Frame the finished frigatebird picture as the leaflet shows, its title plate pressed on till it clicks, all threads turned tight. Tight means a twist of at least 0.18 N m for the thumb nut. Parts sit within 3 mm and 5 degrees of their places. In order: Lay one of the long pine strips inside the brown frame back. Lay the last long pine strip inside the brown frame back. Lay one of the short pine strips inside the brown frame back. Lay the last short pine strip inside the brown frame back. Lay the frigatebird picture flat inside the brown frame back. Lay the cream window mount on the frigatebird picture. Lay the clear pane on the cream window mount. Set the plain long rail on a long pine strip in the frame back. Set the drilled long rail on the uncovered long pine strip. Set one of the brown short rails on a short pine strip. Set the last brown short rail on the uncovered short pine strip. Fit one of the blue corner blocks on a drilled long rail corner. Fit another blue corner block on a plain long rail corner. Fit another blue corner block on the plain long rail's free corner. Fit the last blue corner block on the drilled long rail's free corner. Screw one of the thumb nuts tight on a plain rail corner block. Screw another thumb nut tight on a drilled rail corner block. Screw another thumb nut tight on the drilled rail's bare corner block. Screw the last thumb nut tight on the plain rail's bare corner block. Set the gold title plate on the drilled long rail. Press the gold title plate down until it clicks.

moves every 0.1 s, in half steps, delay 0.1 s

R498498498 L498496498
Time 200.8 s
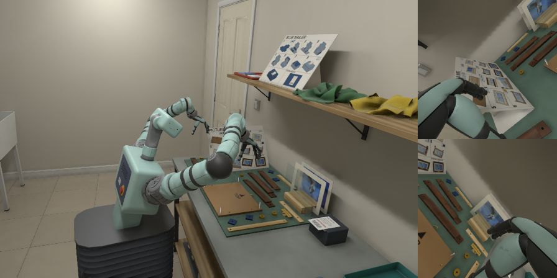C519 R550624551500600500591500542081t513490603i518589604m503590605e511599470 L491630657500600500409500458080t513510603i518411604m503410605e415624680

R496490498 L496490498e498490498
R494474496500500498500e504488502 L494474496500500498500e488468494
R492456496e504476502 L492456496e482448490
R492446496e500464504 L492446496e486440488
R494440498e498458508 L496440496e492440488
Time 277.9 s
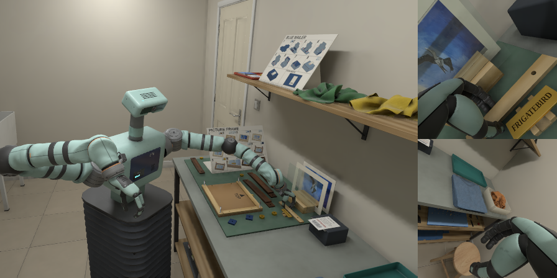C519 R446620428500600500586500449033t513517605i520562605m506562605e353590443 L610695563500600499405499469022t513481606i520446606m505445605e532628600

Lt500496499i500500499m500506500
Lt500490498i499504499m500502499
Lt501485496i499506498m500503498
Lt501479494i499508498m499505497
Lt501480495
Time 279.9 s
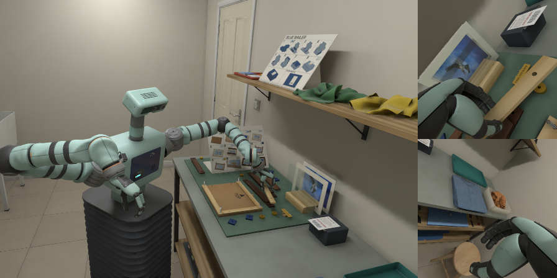C519 R447620428500600500586500449033t513517605i520562605m506562605e353590443 L576673572501600500400501498019t513479605i520447605m505447605e520607636

L392490526500526502500
L392490526500528502500
L392492526500528502500
L396494530500530502500
L403496537500532504500
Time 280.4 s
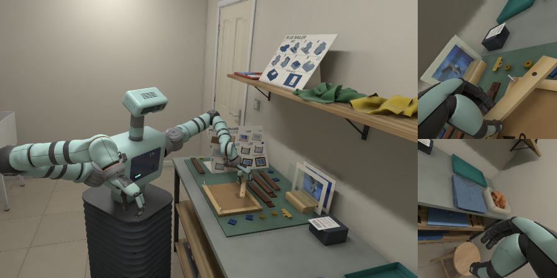C519 R447620428500600500586500449033t513517605i520562605m506562605e353590442 L547671579501600499403501524019t513479605i520447605m505447605e504602653

L427498541500534504500
L453502545500536502500t501483496m500507497
L475504550500538502500e427488535
L487506550500540502500
L491506550500538502500
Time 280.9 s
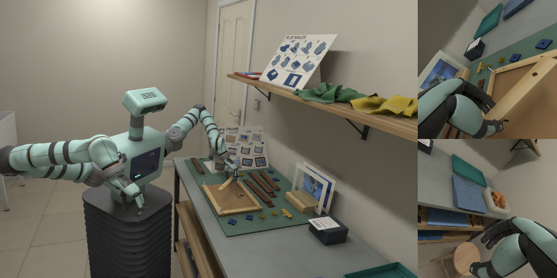C519 R446620428500600500586500449033t513517605i520562605m506562605e354591442 L536672591500600499417500555019t512479605i520447605m505447605e484597663

L493506552502538500500
L493506552502538500500
L493504552500538500500
L493504550500538500500
L493504550500538498500
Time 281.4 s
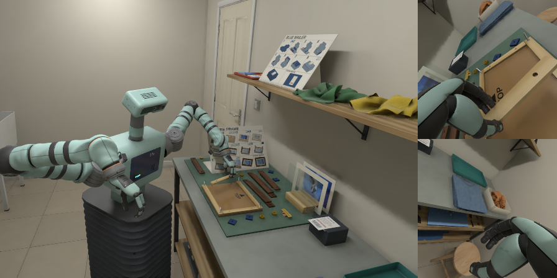C519 R447620428500600500586500449033t513517605i520562605m506562605e354591442 L534675605499600500441500580019t512479605i520447605m505447605e473595666

L493506550500538500500
L491506546500538500500
L493502538500532500500e490530510
L496500528500524500500
L496500514
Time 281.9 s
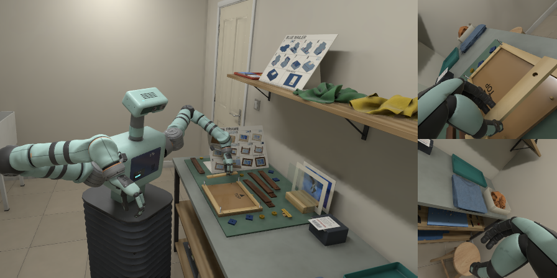C519 R447620428500600500586500449033t513517605i520562605m506562605e354591442 L533676616500600499468501595019t512479605i520447605m505447605e469603669

L496498504502504500500
hold
L498498500500500500500
hold
hold
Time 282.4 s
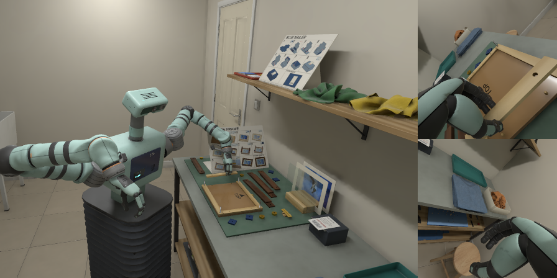C519 R447620428500600500586500449033t513517605i520562605m506562605e354591442 L533677617500600500469500595019t512479605i520447605m505447605e469603669

L500524500500500502500
L502550498500502504500
L504558498500502504500
L502552498500500504500
L500528500500500502500
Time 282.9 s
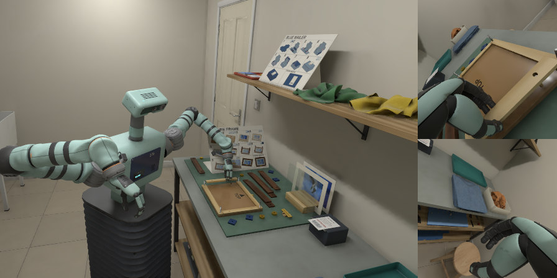C519 R447620428500600500586500449033t513517605i520562605m506562605e354591442 L534689616496600499470500595019t512479605i520447605m505447605e477604668

L498506502
hold
hold
hold
hold
L500498500
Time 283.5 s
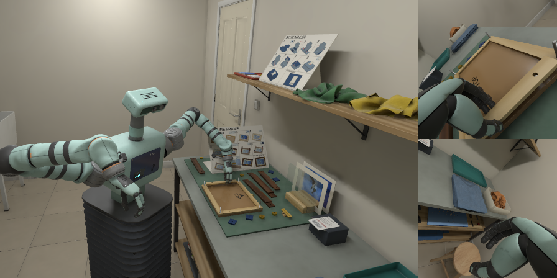C519 R447620428500600500586500449033t513517605i520562605m506562605e354591442 L534690616496600499470500595019t512479605i520447605m505447605e478605667

L500500500500502502500
hold
L498500500500500500500
L498502500
L498502502
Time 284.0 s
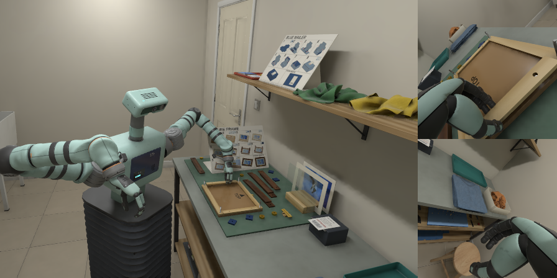C519 R447620428500600500586500449033t513517605i520562605m506562605e354591442 L534691616495600499471499596019t512479605i520447605m505447605e479605667

L498500504
L498498506
L498496502
L500498496
L500498494
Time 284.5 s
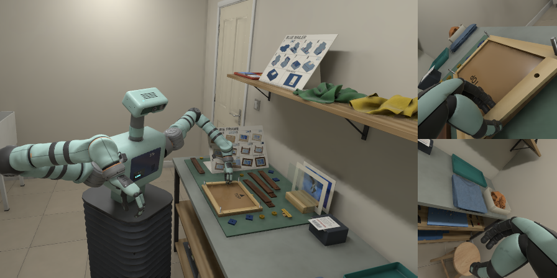C519 R447620428500600500586500449033t513517605i520562605m506562605e354591442 L534691617496600499471499596019t512479605i520447605m505447605e479605667

L498498494
hold
L496498502
L496498506
hold
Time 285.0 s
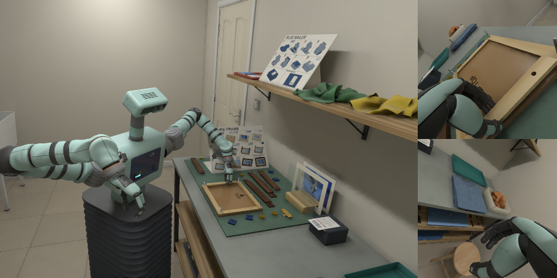C519 R447620428500600500586500449033t513517605i520562605m506562605e354591442 L534691616495600499471499596019t512479605i520447605m505447605e479605667

L498500502
L500500500
hold
L498498500
hold
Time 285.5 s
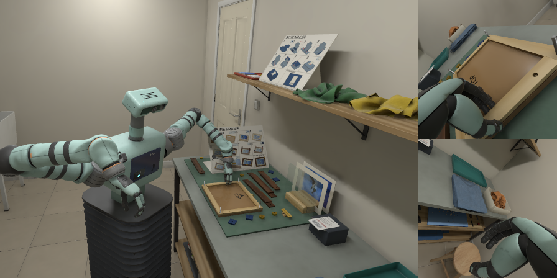C519 R447620428500600500586500449033t513517605i520562605m506562605e354591442 L534692616496600499471499596019t512479605i520447605m505447605e480605667

hold
L498498502
L498500502500500502500t501487497i500506499m500505498
L500500502t500496499i500502499m500502499
Lt500501500i500499500m500499500
L498498502t500501500m500499500
Lt500502500i499498500m500498500
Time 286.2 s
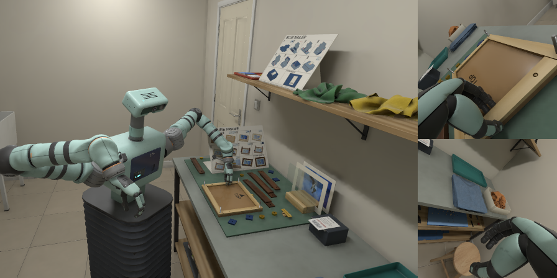C519 R447620428500600500586500449033t513517605i520562605m506562605e354591442 L534692617495600499471499596022t512480605i520446606m505446605e480605667

Lt500502500i500498500m500498500
Lt500505500i500494500m500494500
Li500494500m500494500
Lt500502499
Lt500500499m500497500
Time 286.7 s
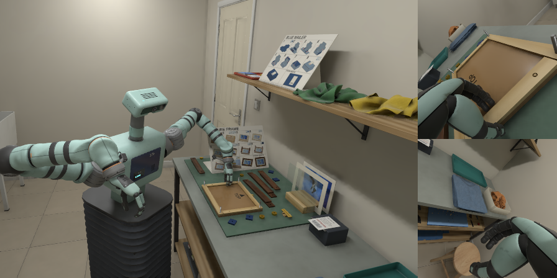C519 R447620428500600500586500449033t513517605i520562605m506562605e354591442 L534692617495600499471499596033t512485605i520439606m505440605e480605667

Lt501499499
hold
Lt500499500
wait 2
L498478500
L498456500
L498438500
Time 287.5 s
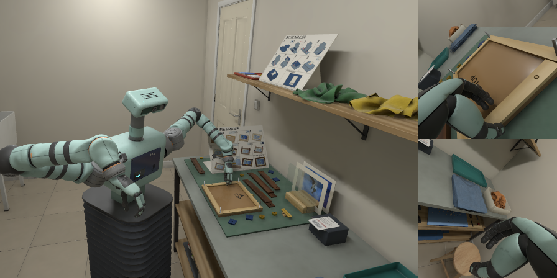C519 R447620428500600500586500449033t513517605i520562605m506562605e354591442 L534688617495600499471499596032t512483604i520438606m505438605e478604667

L498432500
L498440500
L498456500
L498476500
hold
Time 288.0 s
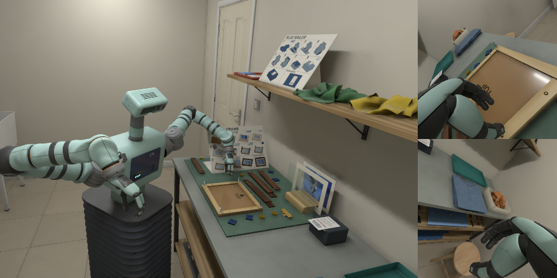C519 R447620428500600500586500449033t513517605i520562605m506562605e354591442 L534675617495600500471499596032t512483604i520438606m505438605e472602668

hold
hold
B501500500
B505496500
B513489500
B522480500
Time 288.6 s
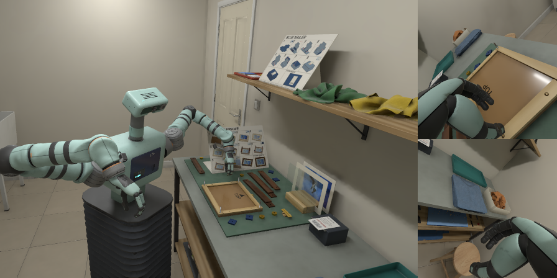C519 R447619428500600499586500449033t513517605i520562605m506562605e355591439 L534675616495600499471500596032t512483604i520438606m505438605e473602665

B531473499
L502496488 B538467499
B543463499
B547460499
B548459499
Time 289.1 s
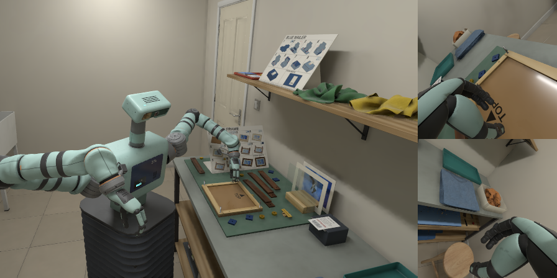C519 R454620401500600500586500449033t513517605i520562605m506562605e362591412 L542675590495600499471499596032t512483604i520438606m505438605e481602638

B548460500
B545462500
B540465499
B534470499
B527477500
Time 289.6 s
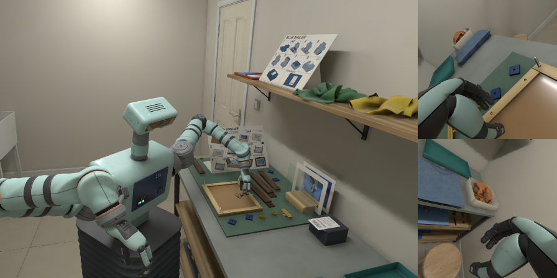C519 R464621370500600500586500449033t513517605i520562605m506562605e371590384 L552675558494600500471499596032t512483604i520438606m505438605e490602609

B519485500
B509493500
hold
hold
hold
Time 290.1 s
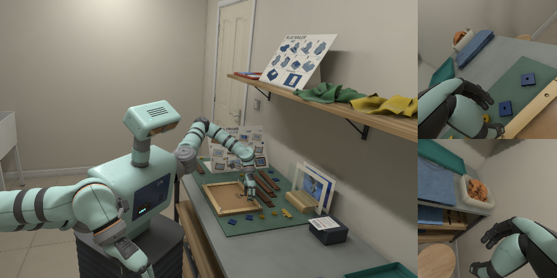C519 R466620363500600500586500449033t513517605i520562605m506562605e373590378 L554675551495600499471499596032t512483604i520438606m505438605e492602603

hold
hold
hold
hold
hold
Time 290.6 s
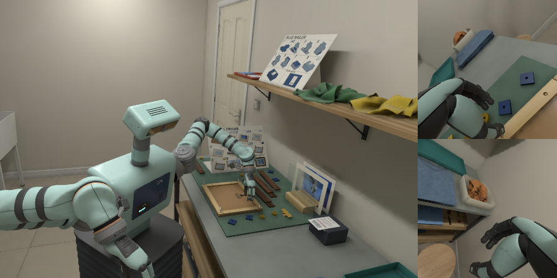C519 R466620362500600500586500449033t513517605i520562605m506562605e373591377 L554675550494600500471499596032t512483604i520438606m505438605e492602603

hold
L520486508498490498500t500499500i500502500m500501500
L544472515498480494500i500501500
L560462519496472492500t501495499i500503499m500502499
L570456523496468490500t500498500i500503500m500502500
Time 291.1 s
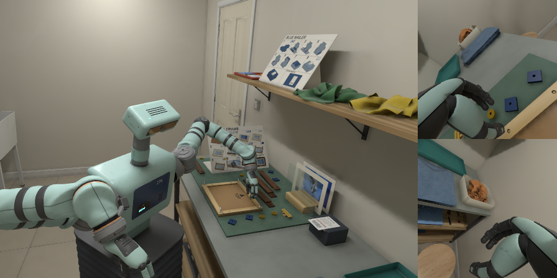C519 R466620363500600500586500449033t513517605i520562605m506562605e373591377 L561672553497600498462501592030t513482604i520440606m505439605e493602602

L576454527496466490500t500498500i500502500m500501500
L576454527496466490500t500494499i500503500m500503500
L576452527496464488500t500501500i501500500m500500501
L576452525496464488500t500496499i500503499m500502499
L576452525496464488500t500502501i500499500m500501500
